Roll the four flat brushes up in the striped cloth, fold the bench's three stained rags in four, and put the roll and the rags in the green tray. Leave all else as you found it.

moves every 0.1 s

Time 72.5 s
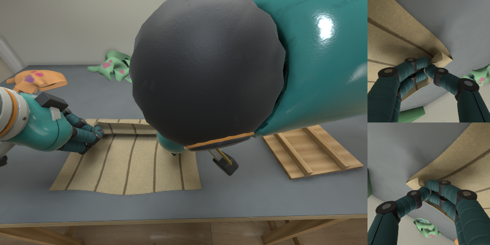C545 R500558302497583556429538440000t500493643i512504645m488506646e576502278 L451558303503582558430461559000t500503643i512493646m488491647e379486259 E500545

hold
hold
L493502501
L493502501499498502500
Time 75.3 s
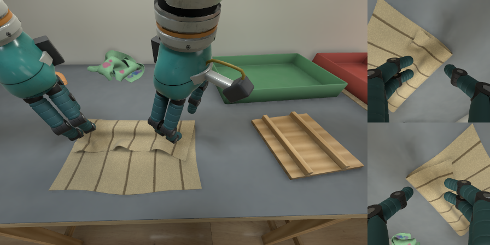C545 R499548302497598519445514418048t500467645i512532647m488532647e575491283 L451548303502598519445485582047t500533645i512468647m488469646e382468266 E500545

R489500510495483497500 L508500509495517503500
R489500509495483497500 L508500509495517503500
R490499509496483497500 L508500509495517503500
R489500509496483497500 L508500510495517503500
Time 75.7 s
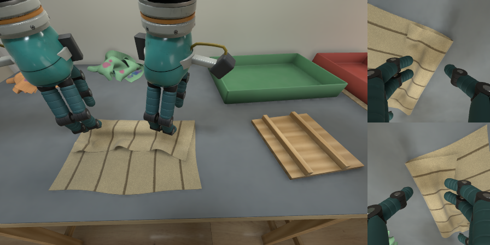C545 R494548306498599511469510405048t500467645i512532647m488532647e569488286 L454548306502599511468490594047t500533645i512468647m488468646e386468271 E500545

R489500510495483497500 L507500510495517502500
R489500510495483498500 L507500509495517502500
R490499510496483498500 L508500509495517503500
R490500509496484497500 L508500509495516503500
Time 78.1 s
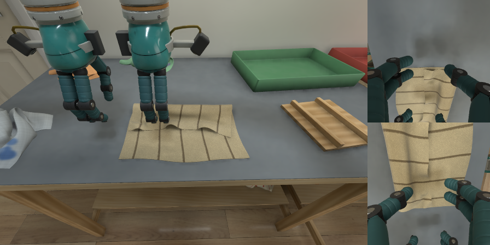C545 R488548311501600501500501400048t500467645i512532647m488532647e558484288 L458548311499600501500499600047t500533645i512468647m488468646e395468277 E500545

hold
hold
hold
hold
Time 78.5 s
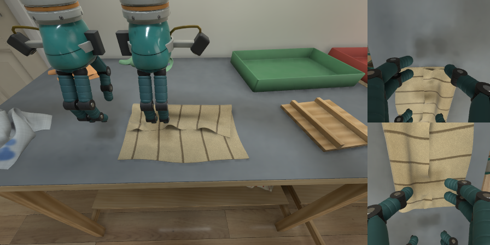C545 R488548311501600501500501400048t500467645i512532647m488532647e559484288 L458548311499600501500499600047t500533645i512468647m488468646e395468277 E500545

hold
R509502497500493500500t500497500i500503500m500503500 L505502497500506500500t500504500i500496500m500496500
R518503493499486500500 L510503494499512500500
R523504492499483500500 L513504493499514500500
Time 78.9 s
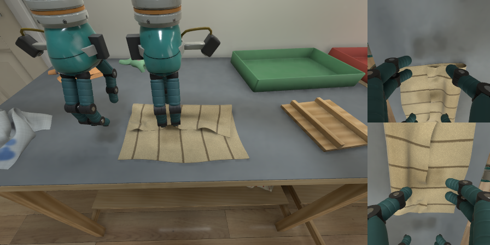C545 R493549309501600501514501401052t500465645i512534647m488534647e563484288 L461549310499600500511500599053t500536645i512465647m488466646e396469278 E500545

R523504493499483500500 L513504494499514500500
R522505493499483499500 L512504494499514500500
R521504493499483499500 L511504494500514500500
R521504492499483500500 L512504493500514500500
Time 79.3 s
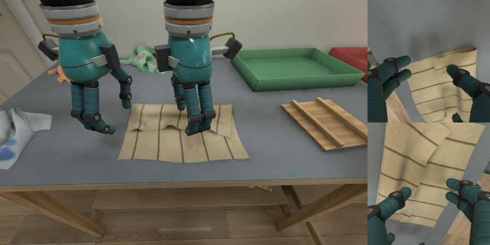C545 R503550306501600500539499408053t500464645i512534647m488534647e573484286 L466551307499600500532500595055t500537645i512465647m488465646e400470280 E500545

R521504492499483500500 L512504493499514501500
R522504493499483500500 L512504494499514501500
R522504493499484500500 L512504494499514500500
R521504493499484500500 L512504493499514500500
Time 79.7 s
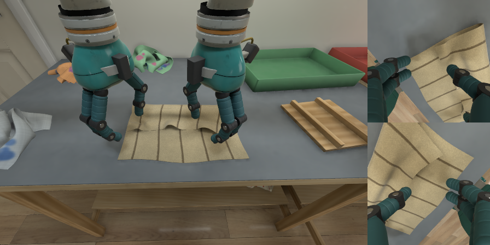C545 R512552303501600499561499421053t500464645i512534647m488534647e582483284 L471552304499600498552502585055t500537645i512465647m488465646e404472282 E500545

R521504493499483499500 L512504493500514500500
R522504493499483499500 L512504494500514500500
R520505493499484500500 L511504494499513500500
R512508496500490500500 L507508496499508500500
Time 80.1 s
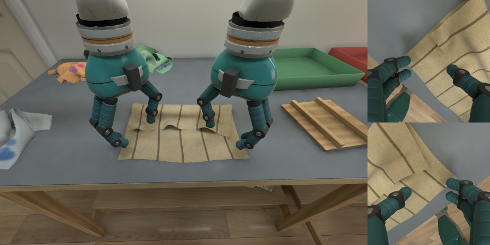C545 R521554300502600499578498438053t500464645i512534647m488534647e590482281 L476554301498600498568503573055t500537645i512465647m488465646e408473284 E500545

R504512499500497500500 L502512499
R500514500 L499515500
R499513500 L499514500
R500508500 L500508500
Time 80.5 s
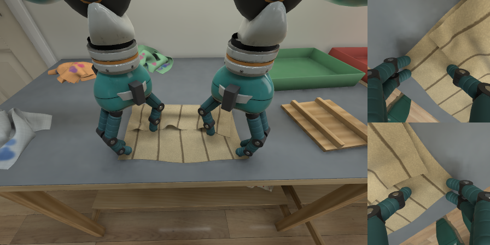C545 R521560300502600498579497438053t500464645i512534647m488534647e591485281 L476560301498600498568503573055t500537645i512465647m488465646e409476283 E500545

R500503500 L500502500
hold
hold
R500502500 L500502500
R500503501 L500503500501500500500
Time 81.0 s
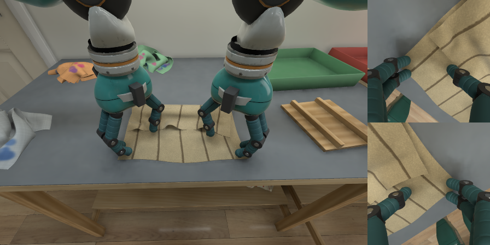C545 R521560300502600498579497438053t500464645i512534647m488534647e590486280 L476560301498600498568503573055t500537645i512465647m488465646e409477283 E500545

R500504502501500501500 L500504500501500499500
R499504502 L500503500
R500504501 L500503500
R500504501500500501500 L500504500
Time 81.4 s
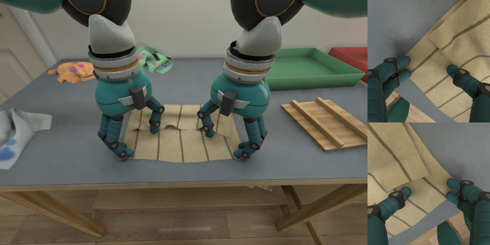C545 R521562301501600499579499438054t500464645i512535647m488535647e590487280 L476562301499600499568501573055t500537645i512464647m488465646e409478283 E500545

hold
hold
Lt500499500
Rt500506499i500496499m500496499 Lt500494500i500504500m500504500
Rt500512498i500491499m500491499 Lt500489498i500509499m500508499
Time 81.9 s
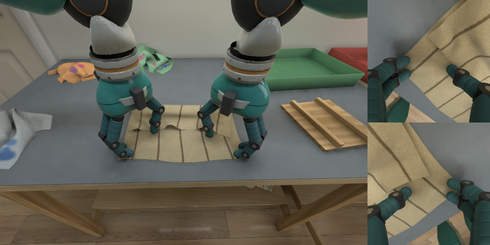C545 R521562301501600499579499438053t500465645i512535646m488535646e590487280 L476562301499600499568502573055t500536645i512464646m488464646e409478283 E500545

R500503501t500516497i500488498m500488498 Lt500485497i500512498m500511498
Rt500516496i500486498m500486498 Lt500483496i500514498m500512498
Ri500486498m500488498 L500503500501500499500t500487497i500515498m500511498
Rt500506498i500490499m500493499 Lt500494499i500512499m500506500
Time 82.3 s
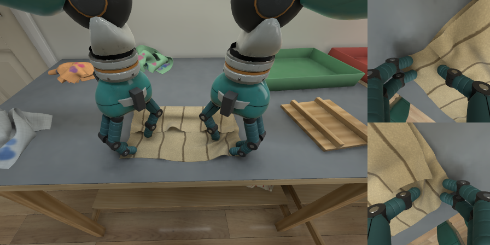C545 R521562301501600499579498438028t500480642i512527645m488523644e590487280 L476562301499600499568502573030t500520642i512470645m488476644e409478283 E500545

Rt500500501i500495501m500499501 Lt500501501i500507500m500501501
Rt500492503i500502502m500505502 L501502502t500509503i500500501m500494502
Rt500489503i500505502m500509502 Lt500513503i500497501m500491502
Rt500490503m500509502 Lt500511503m500491502
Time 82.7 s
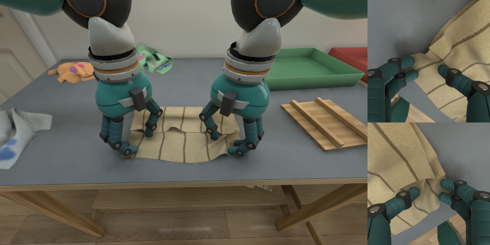C545 R521562301501600499579499438032t500475644i512525646m488523645e591487280 L476562301499600499568501573034t500525644i512471646m488476645e409478283 E500545

Rt500494501i500506501m500509501 Li500498501m500492501
Rt500496501m500508502 Lt500505501m500492501
Ri500506501 Lt500505501i500499502m500492502
Rt500498501i500505502m500505502 Lt500504501i500501502m500494502
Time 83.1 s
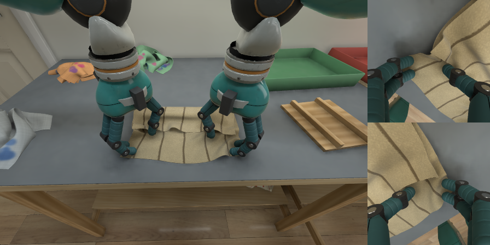C545 R521562301500600499579499438041t500470645i512528646m488528646e590487280 L477562301500600499568501573044t500531645i512469646m488471646e409478283 E500545

Lt500501500i500499501m500497501
Lt500493499i500503500m500503500
Rt500501500 Lt500488497i500507498m500507498
Ri500502501m500502501 Lt500484496i500511498m500511498
Rt500507498i500496499m500496499 Lt500482495i500515497m500515497
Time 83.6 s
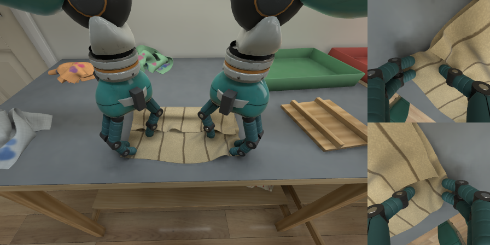C545 R521562301500600499579499438041t500470646i512528646m488528647e590487280 L476562301499600499568501573032t500522643i512472646m488474646e409478283 E500545

Rt500513496i500491498m500491498 Lt500490497i500512498m500512498
Rt500516495i500489497m500489497 Lt500497500i500509499m500506499
Rt500510498i500491499m500491499 Lt500502502m500501501
Rt500503500i500495500m500495500 Lt500504503i500502501m500499502
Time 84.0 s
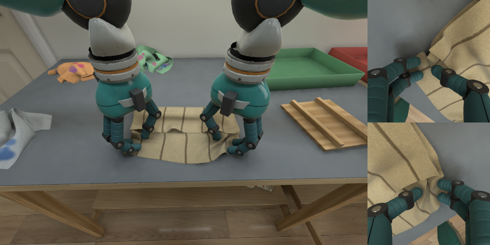C545 R521562301501600499579499438019t500483642i512520644m488520644e591487280 L476562301499600499568501573013t500513642i512480644m488484644e409478283 E500545

Rt500499502 Lt500504503i500501502m500498502
Ri500499501m500499501 Lt500504502i500500501m500497501
Rt500496502i500502501m500502501 Lt500506501i500498501m500495501
Rt500493501i500505501m500505501 Lt500509501i500496501m500492501
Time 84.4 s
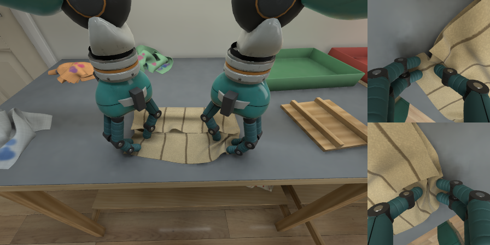C545 R521562301501600499579499438021t500482644i512519645m488519645e591487280 L476562301499600500568501573019t500517644i512480645m488483645e409478283 E500545

Rt500493501 Lt500509501i500495501m500492501
Rt500493501i500506501m500506501 Lt500508501i500495501m500492501
Rt500495501i500506502m500506502 Lt500507501i500494501m500493501
Rt500495501i500506502m500506502 Lm500493501
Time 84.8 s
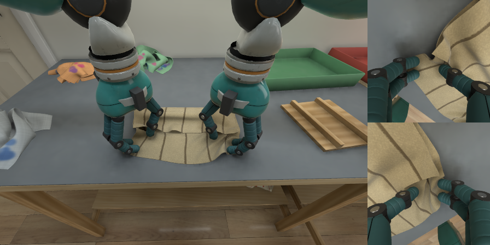C545 R521562301500600499579499438029t500476645i512522645m488522646e591487280 L477562301500600500568500573030t500525645i512478646m488478646e409478283 E500545

Ri500507502m500507502 Lt500505502i500494502m500493502
Rt500502500i500501501m500501501 Lt500499500i500500501m500500501
Rt500508498i500496499m500496499 Lt500490498i500506499m500506499
Rt500514496i500492498m500492498 Lt500483494i500512497m500513497
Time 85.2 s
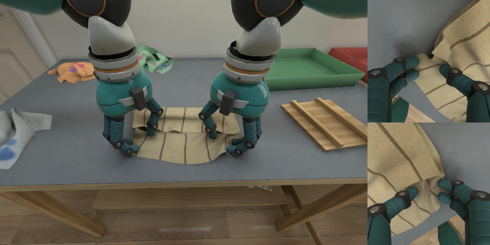C545 R521562301500600499579499438027t500477645i512521645m488521646e591487280 L477562301500600499568501573027t500523645i512479646m488478646e409478283 E500545

Rt500515495i500491497m500491497 Lt500482494i500512496m500513496
Rt500508498i500494499m500494499 Lt500491497i500509498m500509498
Rt500501500i500498500m500497500 Lt500499501i500503500m500503500
Rt500498502i500500502m500500502 Lt500504503i500499502m500499502
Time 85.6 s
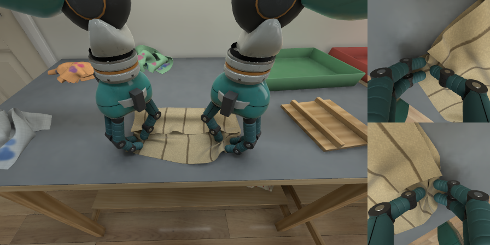C545 R521562301501600499579499438012t500486642i512515644m488515644e591487280 L476562301500600500568501573005t500511641i512488643m488488643e409478283 E500545

Rt500497502i500501502 Lt500505503i500498502m500498502
Rt500496502i500503502m500503502 Lt500507503i500495502m500495502
Rt500494502i500505502m500505502 Lt500509503i500492502m500492502
Rt500494501i500506501m500506501 Lt500509502i500491502m500491502
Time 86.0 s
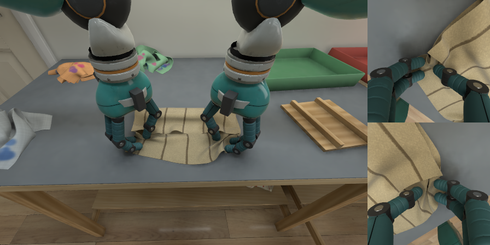C545 R521562301500600499579499438018t500481645i512516645m488516646e591487280 L477562301500600500568500573013t500516644i512485645m488486645e409478283 E500545

Ri500507501m500507501 Lt500509502i500491502m500490502
Ri500507501m500507501 Lt500508502i500491502m500491502
Rt500498501i500507502m500507502 Lt500507502i500492502m500491502
Rt500498501i500507502m500507502 Lt500507502i500492502m500492502
Rt500501500i500501501m500501501 Lt500500501i500499501m500499501
Rt500509497i500495499m500495499 Lt500491498i500506499m500506499
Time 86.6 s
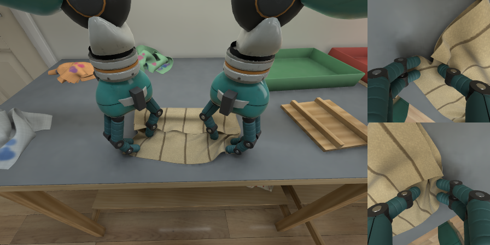C545 R521562301500600500579500438024t500478645i512519646m488519646e591487280 L477562301500600500568500573025t500522645i512480646m488480646e409478283 E500545

Rt500515495i500490497m500490497 Lt500484494i500512497m500512497
Rt500514495i500490497m500490497 Lt500481492i500514495m500514495
Rt500507498i500493499 Lt500489496i500511497m500510497
Rt500500501i500498501m500498501 Lt500499501i500504500m500503500
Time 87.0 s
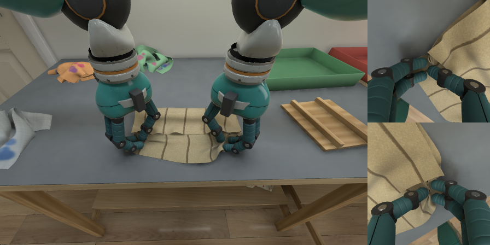C545 R521563301500600499579499438002t500491641i512511643m488510643e591487280 L476562301500600499568501573000t500505639i512491642m488492642e409478283 E500545

Rt500497502i500501502m500501502 Lt500505504i500498502m500498502
R500501500t500497502i500501501m500502502 Li500497502m500497502
Rt500495502i500504501m500504501 Lt500507503i500495502m500495502
Rt500493502i500506502m500507502 Lt500509503i500492503m500492503
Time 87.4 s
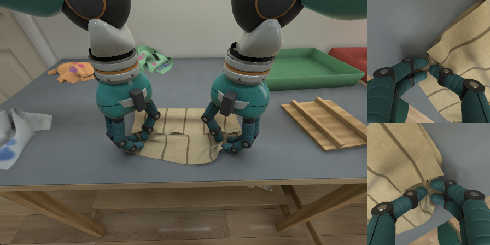C545 R521562301500600499579499438007t500488643i512512645m488511645e591487280 L476562301500600500568500573003t500510643i512490644m488490644e409478283 E500545

Rt500493502i500507502m500507502 Lt500510503i500492503m500492503
R500502500500500500500t500493502i500507502m500508502 Lt500509503i500491503m500492503
Rt500493502i500507502m500507502 Lt500508502i500492502m500492502
Rt500494502i500507502m500507502 Lt500507502i500492502m500492502
Rt500494502i500507502m500507502 Lt500507502i500492502m500492502
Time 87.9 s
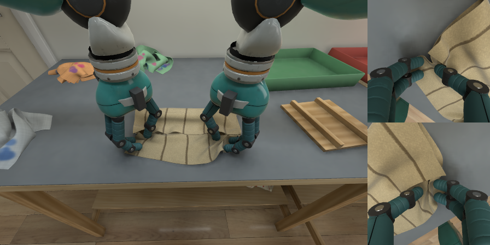C545 R521562301500600500579500438016t500483644i512516645m488516646e591487280 L477562301500600500568500573017t500518645i512484646m488484646e409478283 E500545

Rt500494502i500507502m500507502 Lt500506502m500492502
Ri500507503m500507503 Lt500506502i500493502
Rt500494503i500507503 Lt500506502m500493502
Rm500507502 Li500493502
hold
R502504499i500506502m500506502 Li500494502
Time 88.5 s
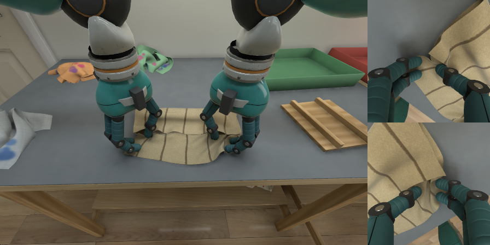C545 R521562301500600500579500438022t500480646i512518647m488519647e591487280 L477562301500600500568500573020t500519645i512482646m488482646e409478283 E500545

Rt500496501 Lt500506502m500494502
Li500494503
Rt500506500i500496500m500495500 Lt500497501i500502501m500503501
Ri500495500m500494500 Lt500495500i500504500m500504500
Rt500507499i500494499 Lt500494500i500505500m500505500
Rt500503498i500493499m500493499 Lt500498499i500506500m500506500
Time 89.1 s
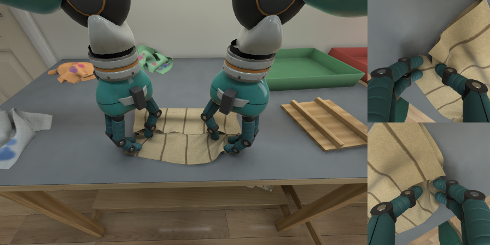C545 R521562301500600500579500438017t500482647i512514647m488517648e591487280 L477562301500600500568500573017t500518646i512484647m488484647e409478283 E500545

Ri500494500m500492499 Lt500498499i500506500m500506500
Rt500501499i500495500m500498499 Li500506500m500506500
Ri500495500 Li500506499m500506499
Ri500495500 Li500506500m500506500
Rt500503499i500497499m500497499 Li500501500m500506500
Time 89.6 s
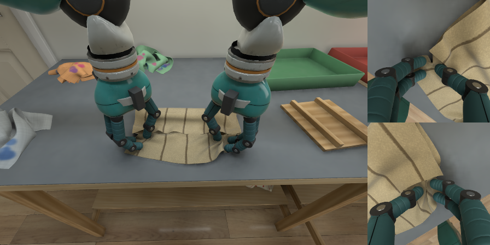C545 R521562301501600499579499438012t500483645i512510647m488514646e591487280 L476562301499600499568501573011t500518646i512488647m488489647e408478283 E500545

Rt500511496i500491496m500491497 Li500502499m500502499
Rt500518491i500486493m500485494 Lt500490497i500508497m500508497
Rt500519491i500484493m500485494 Lt500483493i500513494m500514494
Lt500478490i500517493m500518492
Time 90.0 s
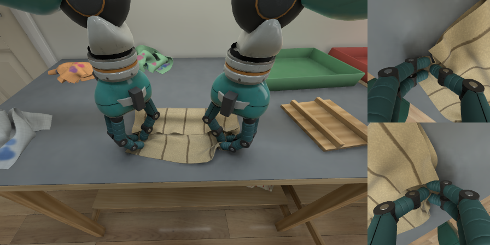C545 R521562301501600499579499438000t500492642i512505644m488505643e591487280 L476562301500600499568501573000t500507642i512496644m488496645e408478283 E500545

Li500513494m500516493
Ri500487495 Li500510496
Lt500491496m500508496
Rm500491496
R500502500i500487494 Lt500490495m500509496
Li500508496
Lt500490495
hold
R500501500 L499500500
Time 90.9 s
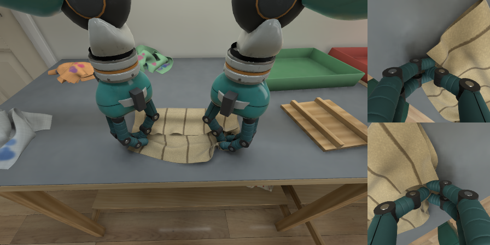C545 R521562301500600500579499438000t500492642i512505645m488505643e591487280 L477562301500600500568500573000t500503641i512501643m488501643e409478283 E500545

R500499500 L499498500t500489494i500509496m500509495
R500498500 L499495500
R500496500 L500494500
R500496500 L501493500m500510496
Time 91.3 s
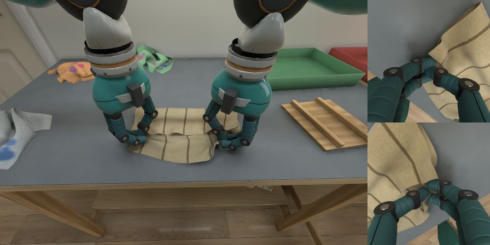C545 R521561301500600500579500438000t500492642i512505645m488505643e591486280 L476560301500600500568501573000t500502641i512501643m488502643e408477283 E500545

R500496500 L501493499
L501495500
L500499500i500509496m500510495
Lt500489494
R500500499 Li500509495
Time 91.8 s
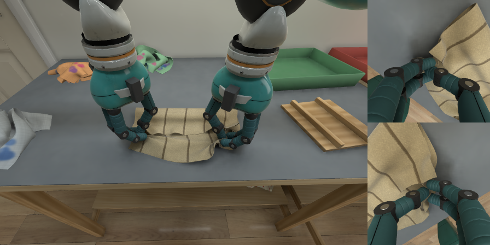C545 R521560301500600500579500438000t500492642i512505645m488505643e591486280 L476558301500600500568500573000t500502641i512502644m488503644e408476283 E500545

Lt500488494
Li500509495
hold
R500501500 L500500500500501500500
L501499499500505500500t500497498i500500499m500501499
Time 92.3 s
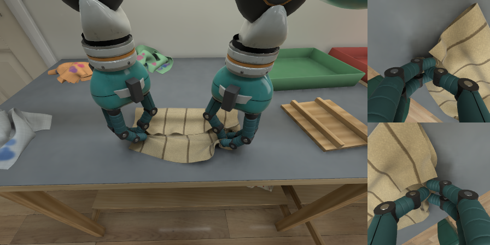C545 R521560301500600500579500438000t500492642i512505645m488505643e591485280 L476558301500600500569501573000t500502642i512502644m488502644e408476283 E500545

L503499499499509501500t500517503i500481503m500482503
L503499499499512501500t500527504i500467503m500468503e506495503
L503499500500512500500t500533505i500470503
L503498499500512500500t500524502i500476501m500474501
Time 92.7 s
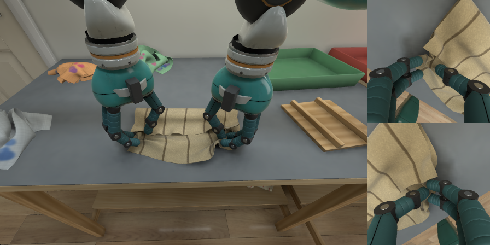C545 R521560301500600500579500438000t500492642i512505645m488505643e591486280 L477558301499600499579501561028t500524645i512477647m488479647e409474284 E500545

L503498498500513500500
L503498499500512500500
L503498500500512501500i500497500
L503499499500512501500
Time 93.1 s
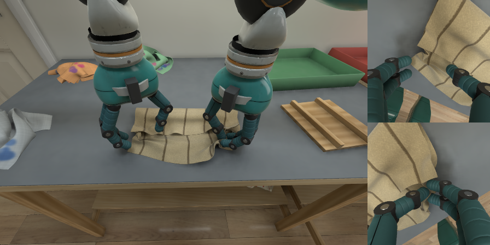C545 R521560301500600499579499438000t500492642i512505645m488505643e591486280 L479557300498600499589502545053t500536645i512466647m488465647e411473285 E500545

L503498499499512500500
L503498499499512500500
L503498500500512500500
L502499499500508500500
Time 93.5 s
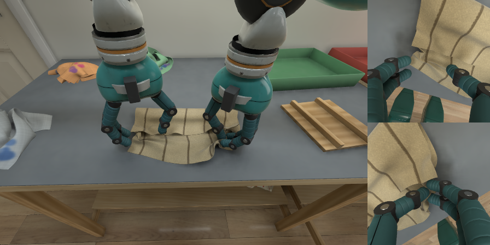C545 R521560301500600500579499438000t500492642i512505645m488505643e591486280 L480556300498600499596502528053t500536645i512465647m488465647e412472285 E500545

L501500500
hold
hold
L500500500500492500500t500497500i500504500m500504500
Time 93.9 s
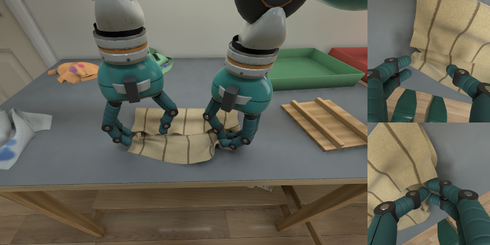C545 R521560301500600500579499438000t500492642i512505645m488505643e591486280 L480556300498600499597502525053t500536645i512465647m488465647e412472285 E500545

L499501499500485500500t500488500i500512500m500512500
L498501500500482500500i500512500m500512500
L498501500500482500500t500498499i500502499m500502499
L499501500500483500500t500491498i500508498m500508498
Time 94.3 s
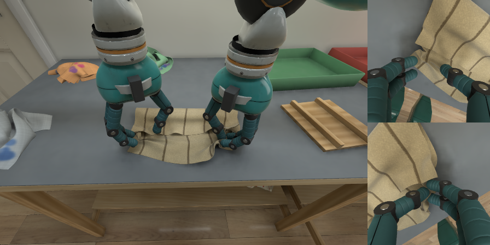C545 R521560301500600500579499438000t500492642i512505645m488505643e591486280 L480556300498600499587502549034t500526645i512475647m488475647e412474285 E500545

L499501500500483500500t500498499i500502499m500502499
L498501500500482500500t500489497i500509498m500509498
L498501500500482500500t500485495i500512497m500512497
L499501499500483500500t500500501i500500501m500500501
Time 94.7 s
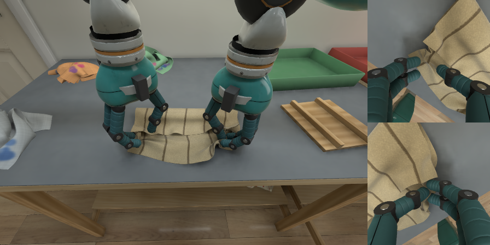C545 R521560301500600499579499438000t500492642i512505645m488505643e591486280 L479557300498600498571502570019t500518642i512482645m488482645e411475284 E500545

L499501500500483500500t500495500i500504500m500504500e499499500
L499501500500483500500t500509504i500493503m500494503
L498500500500482500500
L498501500500482500500i500495501m500495501
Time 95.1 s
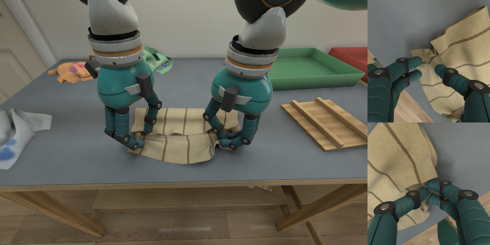C545 R521560301500600499579499438000t500492642i512505645m488505643e591486280 L478557300499600498550502586022t500520645i512480646m488481646e410475284 E500545

L498501500500483500500
L499501500500483500500
L499501500500483500500
L499501500500483500500
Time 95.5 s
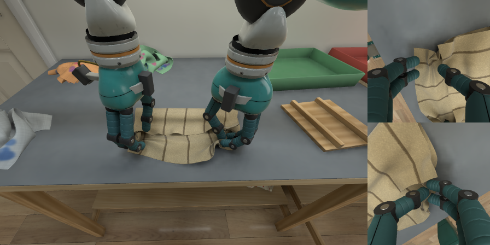C545 R521560301500600500579499438000t500492642i512505645m488505643e591486280 L478557300499600498526502596027t500523645i512478646m488478646e409477283 E500545

L498501500500484500500
L499504500500490500500
L500507500
L500508499
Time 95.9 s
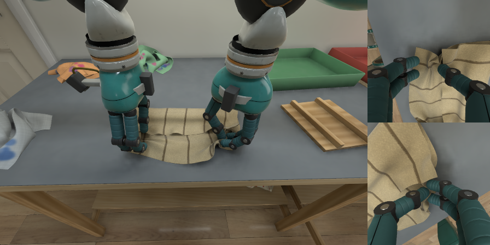C545 R521560301500600499579499438000t500492642i512505645m488505643e591486280 L478559300500600498511502599027t500523645i512478646m488478646e409478283 E500545

L500508499500500500500
L500509500
L500508500
L500505500
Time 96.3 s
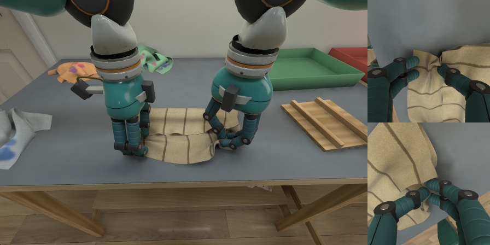C545 R521560301500600500579499438000t500492642i512505645m488505643e591486280 L478562300500600498511502599026t500522645i512478646m488478646e409480283 E500545

Lt500502501
L500504499499500500500
Lm500501500
Lt500503501
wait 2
Lt500502501
Lt500493498i500506498m500506498
